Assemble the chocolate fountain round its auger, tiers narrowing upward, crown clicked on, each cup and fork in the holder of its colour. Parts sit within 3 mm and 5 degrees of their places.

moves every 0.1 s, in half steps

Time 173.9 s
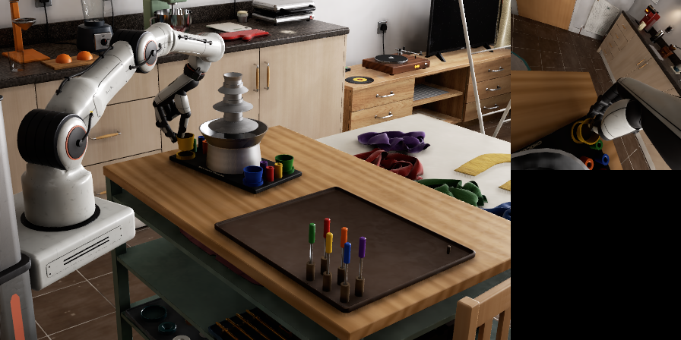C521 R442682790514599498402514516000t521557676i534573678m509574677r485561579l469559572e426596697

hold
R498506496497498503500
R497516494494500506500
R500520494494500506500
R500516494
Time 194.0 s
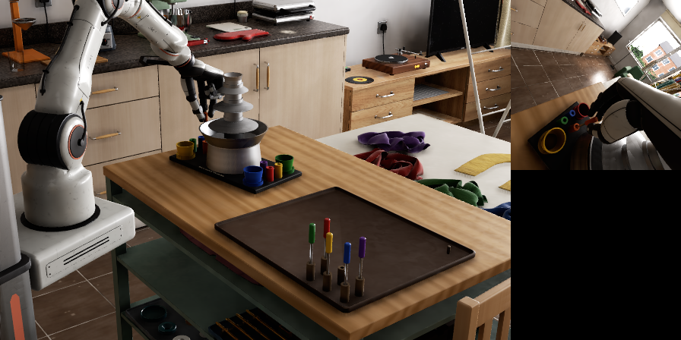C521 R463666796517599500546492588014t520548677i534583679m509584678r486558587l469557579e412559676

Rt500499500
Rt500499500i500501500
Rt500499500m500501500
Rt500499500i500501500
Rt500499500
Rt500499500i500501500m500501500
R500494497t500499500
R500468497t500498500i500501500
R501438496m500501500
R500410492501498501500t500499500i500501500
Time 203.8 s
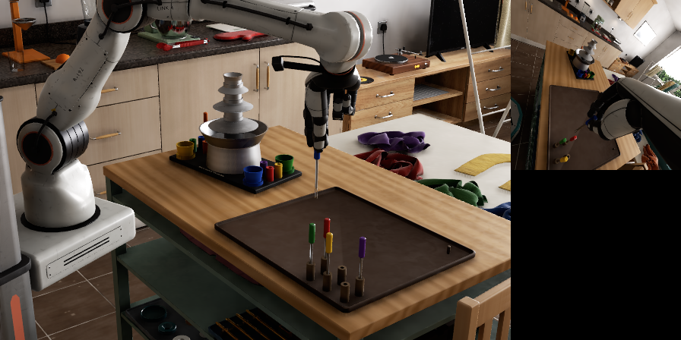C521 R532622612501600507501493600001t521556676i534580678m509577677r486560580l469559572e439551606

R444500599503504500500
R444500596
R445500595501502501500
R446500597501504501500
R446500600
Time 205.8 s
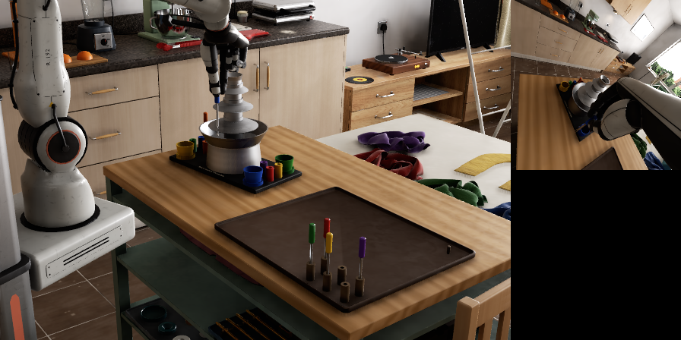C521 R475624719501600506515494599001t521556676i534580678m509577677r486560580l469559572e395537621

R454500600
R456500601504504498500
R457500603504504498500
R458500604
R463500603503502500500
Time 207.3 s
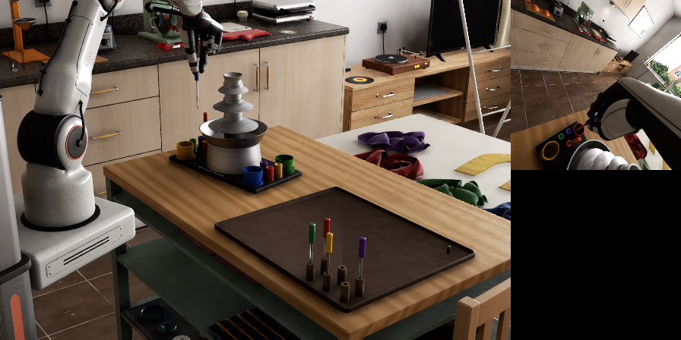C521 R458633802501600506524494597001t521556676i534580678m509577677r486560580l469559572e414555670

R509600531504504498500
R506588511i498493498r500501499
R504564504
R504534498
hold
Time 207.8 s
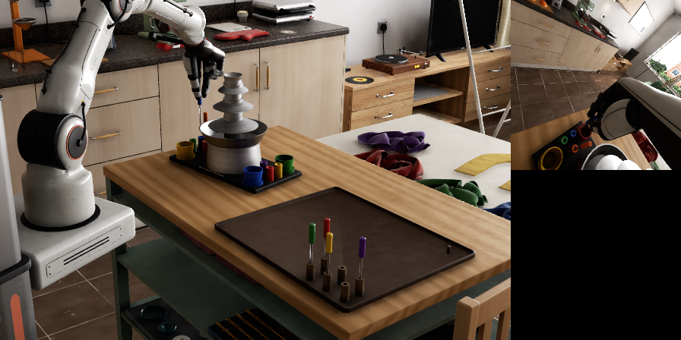C521 R459653806502600507526493596001t521556676i534580678m509577677r486561579l469559572e416561677

hold
hold
hold
hold
R501498496
R503498494
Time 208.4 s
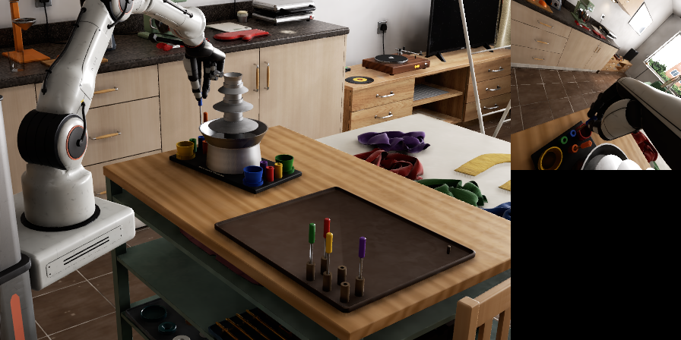C521 R459653806502600507526492596001t521556676i534580678m509577677r486561579l469559572e416561676

hold
hold
hold
R500500494501500501500
R501502493503500503500
R501504493
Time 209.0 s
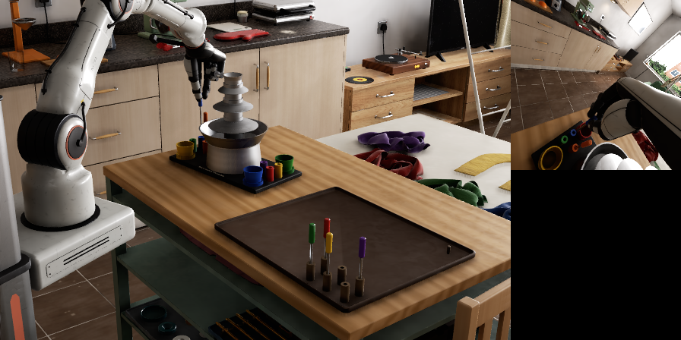C521 R459653806501600508526492596001t521556676i534580678m509577677r486561579l469559572e417561676

R501504496
R499506499
R500508497
R500510497
R500510497
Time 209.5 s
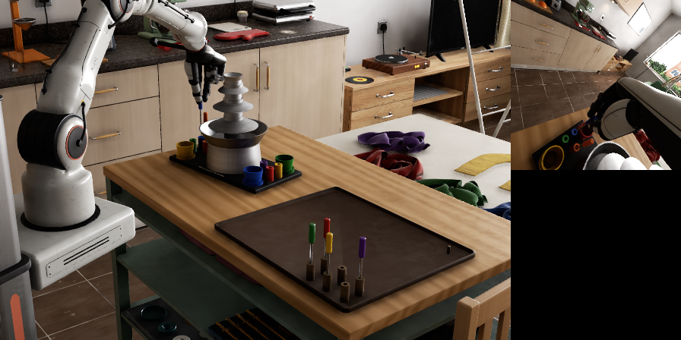C521 R459656806501600509526491596001t521556676i534580678m509577677r486561579l469559572e417561676

hold
hold
hold
hold
hold
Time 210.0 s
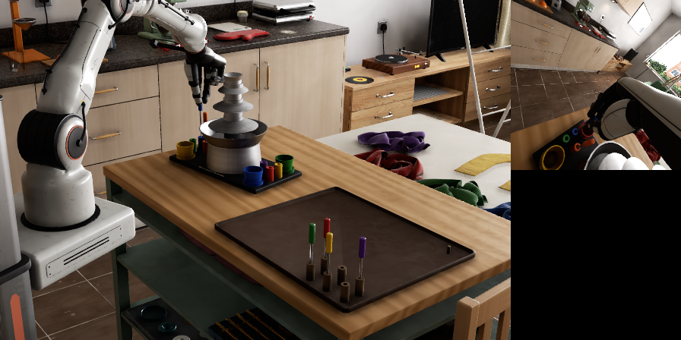C521 R459657806501600509526491596001t521556676i534580678m509577677r486561579l469559572e417561676

hold
R500496497
hold
hold
hold
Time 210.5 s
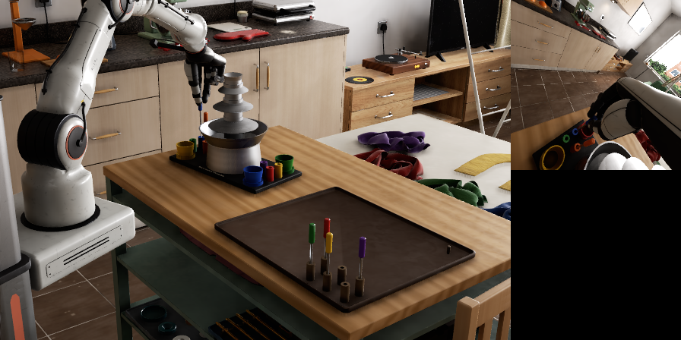C521 R459656806501600509526491596001t521556676i534580678m509577677r486561579l469559572e417561676

hold
hold
hold
hold
R500508497
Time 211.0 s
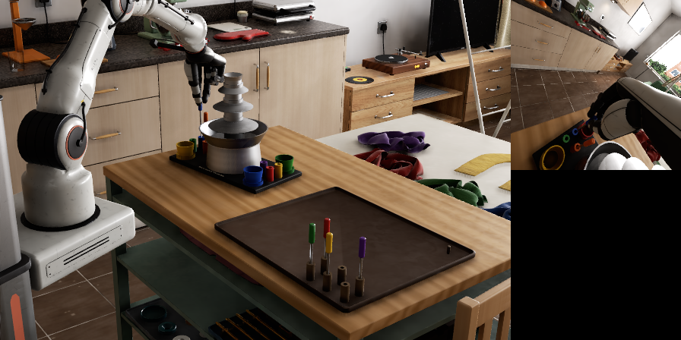C521 R459656806501600509526491596001t521556676i534580678m509577677r486561579l469559572e417561676

R500518497t501505498i499495498m500499499
R500522497t501504499i499496499m500499500
R501518499t501503499i499497499m500501500r500500501l501500501
R501518496r500499503l501499502
R501518496t501503499i499498499m500501500r500499504l501499503
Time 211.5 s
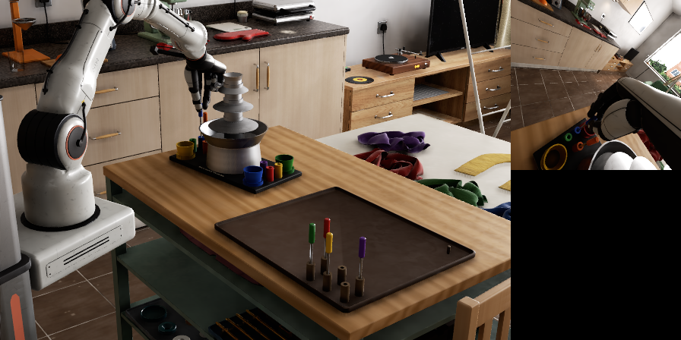C521 R459661806501600508526492596002t521555676i534580678m509578677r486561580l469559572e418563678

R500518497t501502499r500499504l501498504
R500516497r500499503
R500510497t500502500r500499503l501499503
hold
Rr500499502
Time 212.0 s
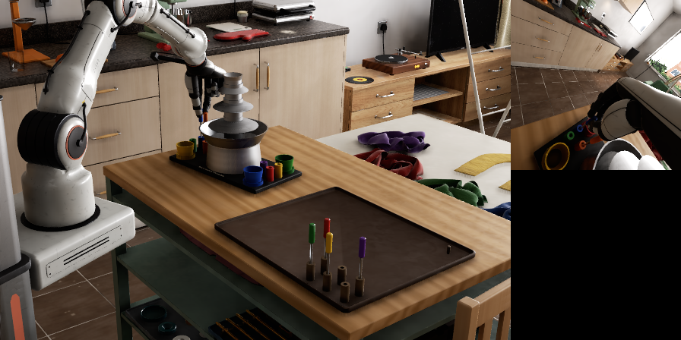C521 R459666806501600508526492596003t521555676i533580678m509578677r486559586l470557578e418564679

Rl500500501
Rt501499500i500501500m500501500
Rt502499500
Ri500501500
Rt501499500i500501500m500501500
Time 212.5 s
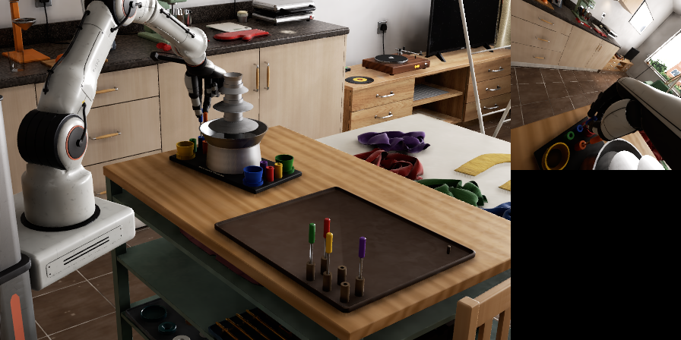C521 R459666806501600509526491596005t522554677i534582678m509579677r486558587l469557579e418564679

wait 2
Rt499499500m500501500
hold
Rm500501500
Rm500502500
hold
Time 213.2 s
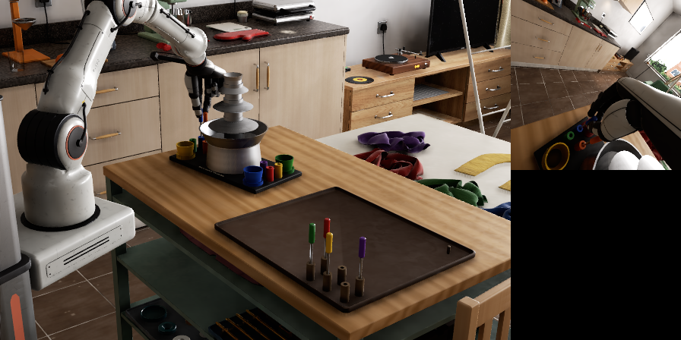C521 R459666806501600509526491596008t521552677i534582678m509582677r486558587l469557579e418564679

hold
hold
Rt500499500i500501500m500501500
hold
hold
Ri500501500m500501500
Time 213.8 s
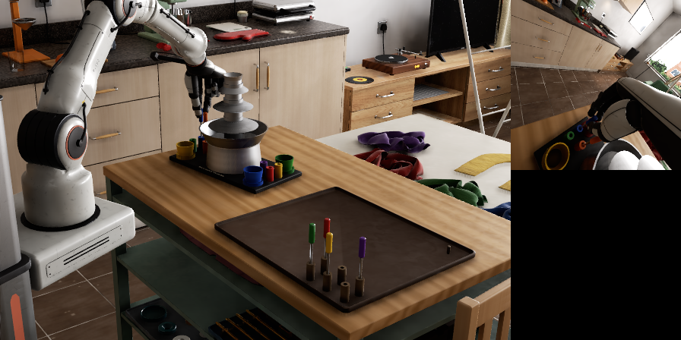C521 R459666806501600509526491596010t521552677i534583678m509583677r486558587l469557579e418564679

Rt500499500
Ri500501500
Ri500501500m500501500
hold
Rt500499500i500501500
Rm500501500
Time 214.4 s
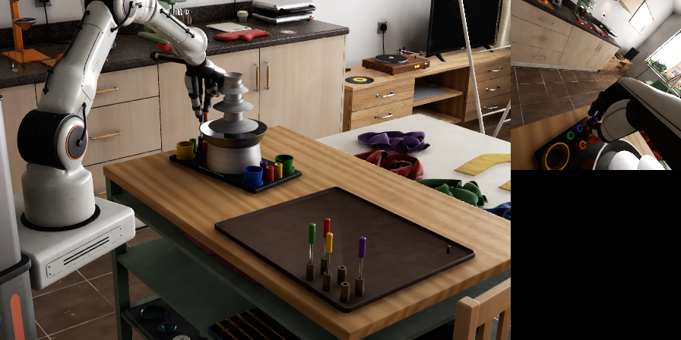C521 R459666806501600509526491596013t521550677i534585678m509585677r486558587l469557579e418564679

Ri500501500
hold
Rt500499500i500501500m500501500
hold
Rt500499500i500499500m500499500r500499504l501499504
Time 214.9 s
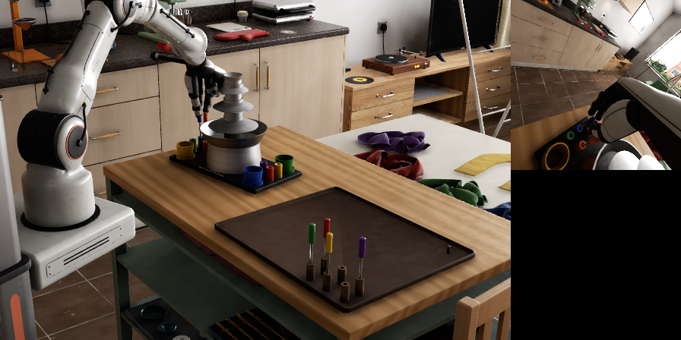C521 R459666806501600509526491596016t521549677i534586678m509586677r486558587l469557579e418564679

R497498494r499501505l500500504
R493500493499500499500l500500502
R493500493r500500503l500500502
hold
hold
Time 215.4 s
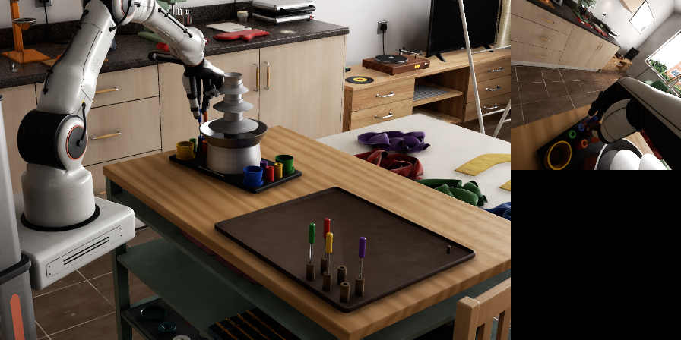C521 R458666805502600508526492596015t521549677i534585678m509585677r486558593l469556584e417563679

Rt500501500l501499501
Rt500505500i500495500m500496501
hold
Rt500505500i500495500m500495500
Rt500505500i500495500m500494500
Rt500503500i500495500m500494500
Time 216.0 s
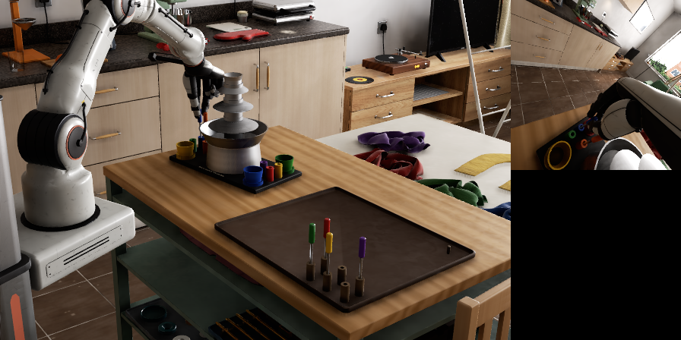C521 R458666805502600508526492596004t521554677i534579678m509579679r486557593l470555584e417563679

Rt500502499i500499499m500499499
Rt501506498i499499499m500498498r500500499l500500499
Rt501510496i499498498m500497497r500500496l501501497
Rt501511496i499496498m500495497l501501496
Rr500500496l501501496
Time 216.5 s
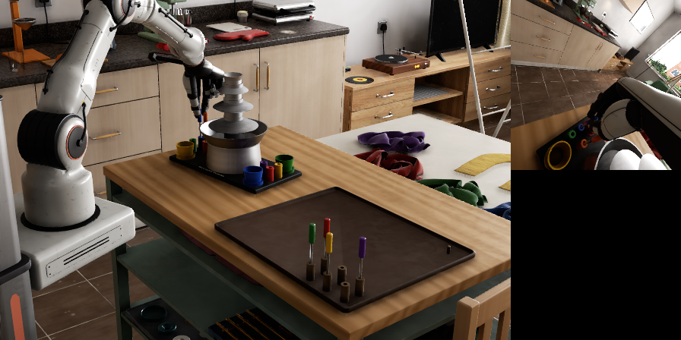C521 R458666805502600508526492596002t522556676i534578678m509579678r486557590l470556581e417563679

Rt500506498i499497499m500496498r500500496l501501496
Rr500500496
Rr500501496l500501497
Rr500501496l500501497
hold
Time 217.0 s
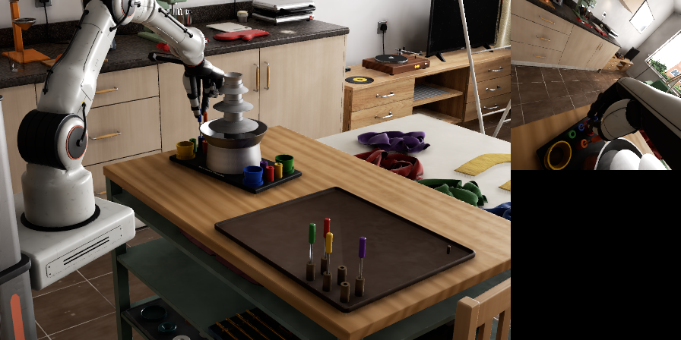C521 R458666805502600508526492596002t522555676i534578678m509579678r486558584l470558576e417563679

Rt500505499i500498500m499497499r499501497l500501498
R503498500t499504499m499498499r499502499
R506500503t499503500i500499500r499501500l500500501
R506500503m500498499r500500502l501499502
R504498501t500503499r500500502l501499503
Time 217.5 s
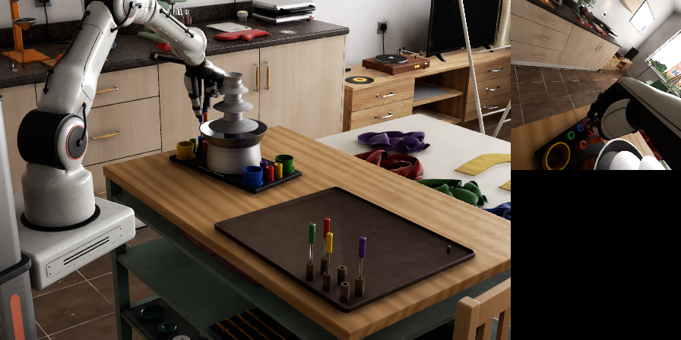C521 R459666806502600508526492596003t521555677i534578678m508579678r486559584l469558576e418564679

Rr500500502
Rr500500502
R500498497l500499501
Rt500499500i500501500m500501500l500499501
Rt501499500
Rr500500501
Rt501499500i500501500m500501500
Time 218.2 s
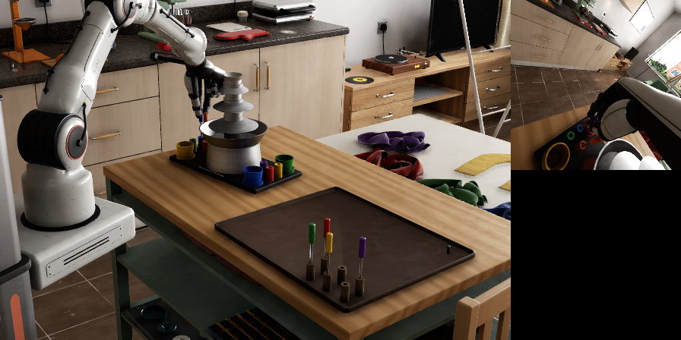C521 R459666806502600508526492596005t522554677i534580678m509580678r486559586l469557578e418564679

Rt500499500i500501500
hold
Rt499499500l501500500
hold
Rt499499500
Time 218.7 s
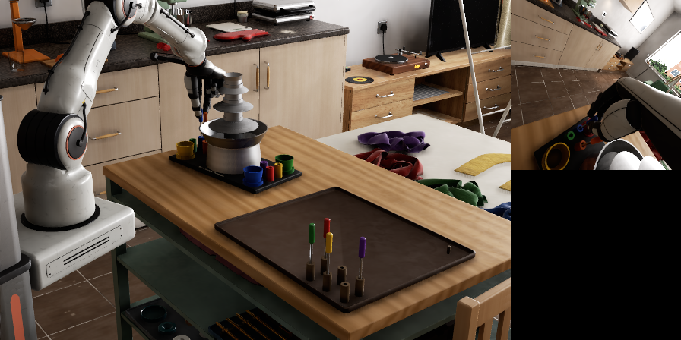C521 R459667806502600508526492596007t521552677i534580678m509581678r486559587l470557578e418564679

Ri500501500m500501500
Rt500499500
Rt500499500
Rt500499500
Rt500499500i500501500m500501500
hold
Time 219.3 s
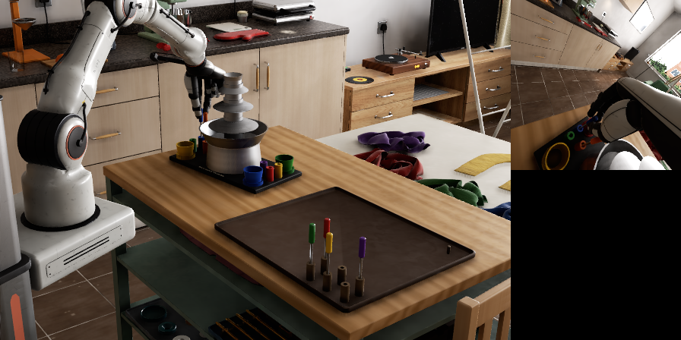C521 R459667806502600508526492596010t521551677i534582678m509582678r486559587l470557578e418564679

Rt500499500
Ri500501500m500501500
Rt500499500
Rt500499500i500501500
Ri500501500m500501500
Rt500499500
Rt500499500i500501500
Rt500499500m500501500
Rt500499500i500501500
Rt500499500
Rt500498500i500501500m500501500
hold
R500480497i500501500
R500452497t500498500m500501500
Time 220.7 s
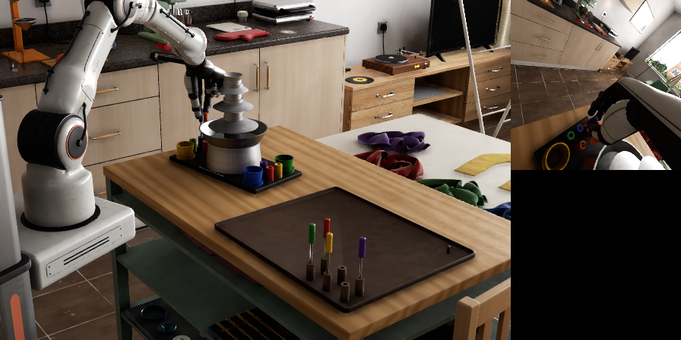C521 R459666806502600508526492596018t520546677i534585678m509586678r486559587l470557578e418564679

R497428483i500501500
R489420459500498497500
R483438431i500501500m500501500
R477464409499498499500
R482490397497496497500i500501500
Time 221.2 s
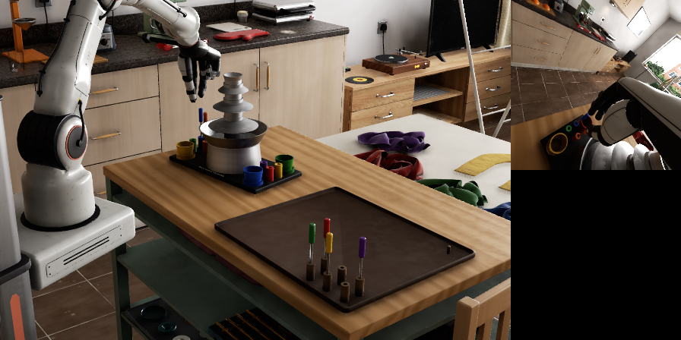C521 R456649793504600509525491596021t520545677i534586678m509587678r486559587l470557578e412551665

R491500394m500501500
R500504390497496500500i500501500
R512504389496494499500
R520504392i500501500m500501500
R526504392496496499500i500501500
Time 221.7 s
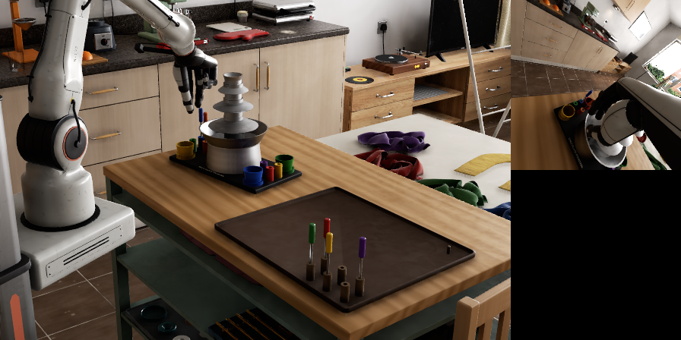C521 R457650764506599508521490597022t520545677i534588678m509588678r486559587l470557578e407541644

R529502395496496499500i500501500
R534504395497496497500i500501500m500501500
R539504396497494497500
R542506396
R542504399496496499500
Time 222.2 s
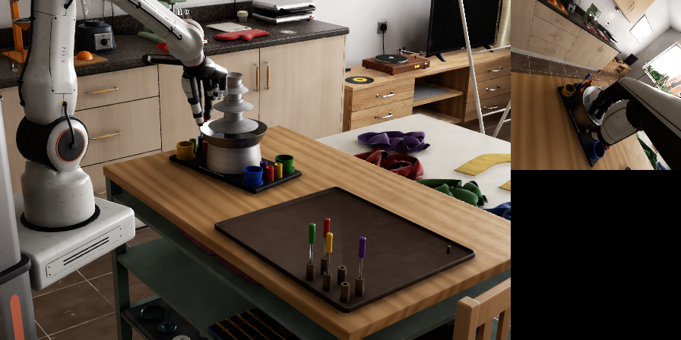C521 R466650737509599508517490598023t520545677i534589678m509589678r486559587l470557578e402538630

R543506397496496496500
R546504400497496497500
R546504403496496499500
R547506401496494499500
R549506403496494496500
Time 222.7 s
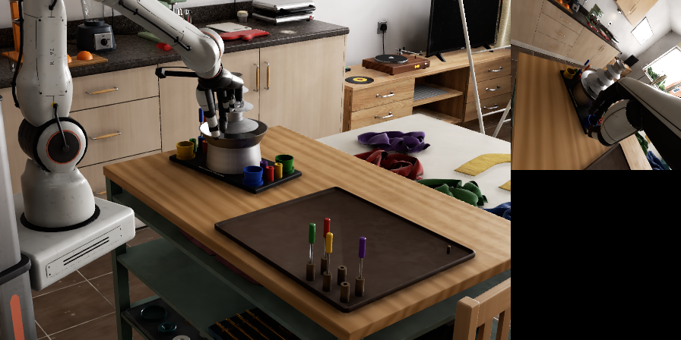C521 R478651710511599508512490599023t520545677i534589678m509589678r486559587l470557578e398537623

R549504403
R550504401497496497500
R550504401497496497500
R549504403497496497500
R549504403497496497500
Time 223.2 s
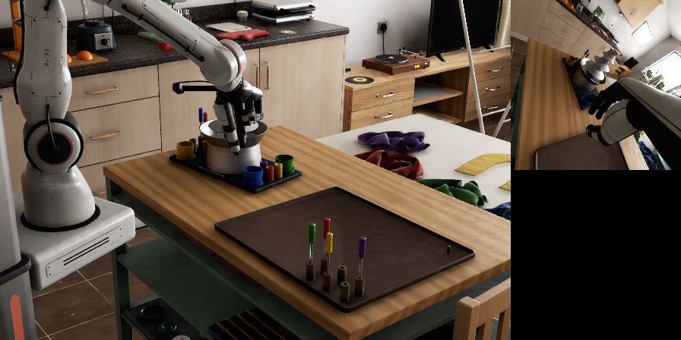C521 R491651684515599509508490599023t520545677i534589678m509589678r486559587l470557578e399537622

R549506403496496496500
R550504404494496497500
R550504404496496499500
R550504404497496497500
R550506401497496497500
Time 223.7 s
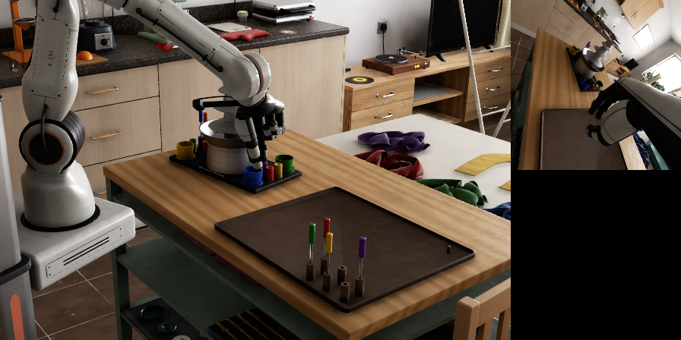C521 R504652658517598509503491600023t520545677i534589678m509589678r486559587l470557578e409538620

R549504403497496497500
R549504403497496497500
R549504403
R549504403497498497500
R549504406497496497500
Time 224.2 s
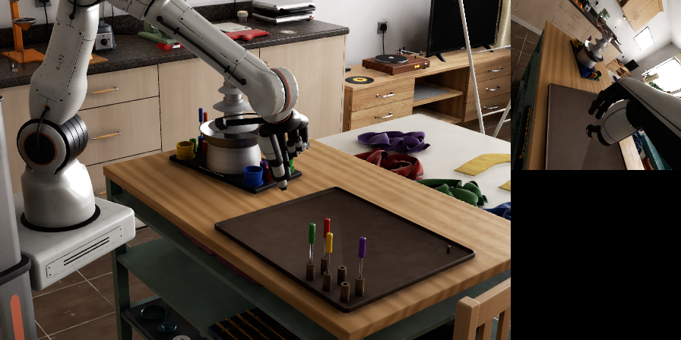C521 R517653632520598509499491600023t520545677i534589678m509589678r486559587l470557578e422542613

R549504406497496497500
R549506406497498497500
R547510404498498496500
R538518423
R524530449499498499500
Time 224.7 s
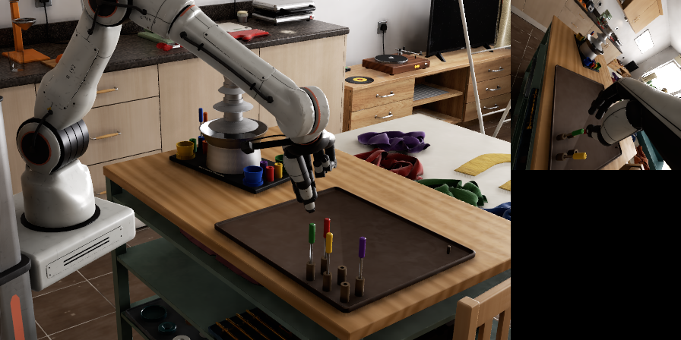C521 R530655607522597510496491600023t520545677i534589678m509589678r486559587l470557578e436550603

R512528476
hold
hold
hold
hold
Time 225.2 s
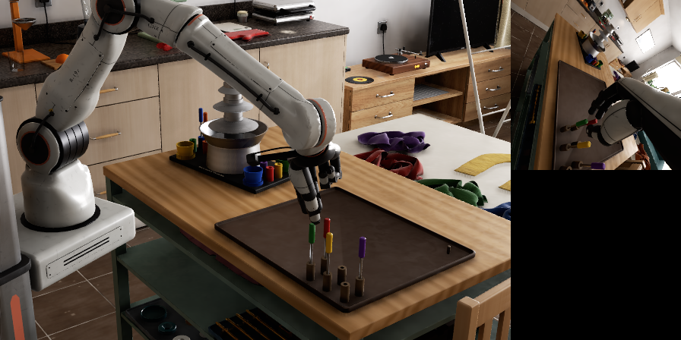C521 R531659603522597509496491600023t520545677i534589678m509589678r486559587l470557578e439552601

hold
hold
R497500503
R496500504
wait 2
R499498501
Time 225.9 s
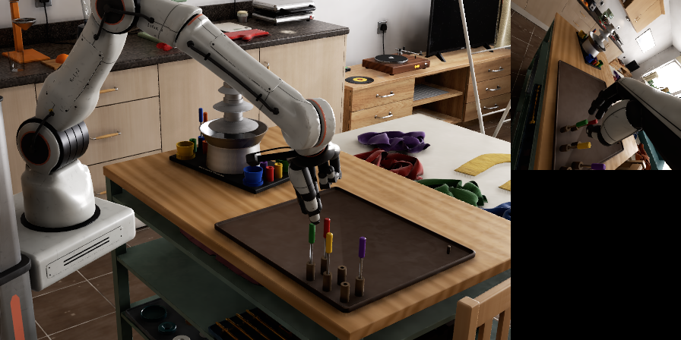C521 R531659604522597509496492600023t520545677i534589678m509589678r486559587l470557578e439552601

R499500501t501501500i499498500m500498500r500498507l500499506
R499510501t501503500r500499505l500499505
R497522500t501501500r500499505l500499505
R497532500499500499500
R497536500
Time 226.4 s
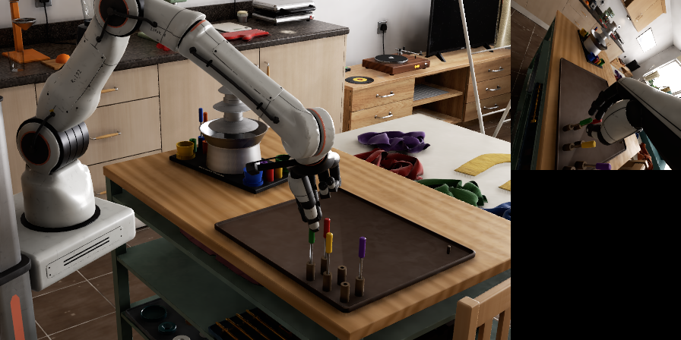C521 R531665604522597509496492600020t521546677i533587678m509588678r486557593l469555584e440553600

R497530503
R499518501
R499508501
hold
hold
R497496500t500503500i500497500m500497500
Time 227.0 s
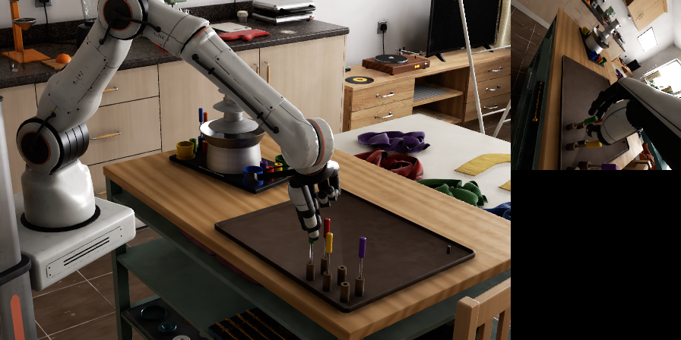C521 R531669604522597509496492600020t521546677i533587678m509588678r486557593l469555585e442554600

Rt500505500i500495500m500495500
Ri500495500m500495500
Rt500505500i500495500m500495500
Rt500505500i500495500m500495500
Ri500495500m500495500
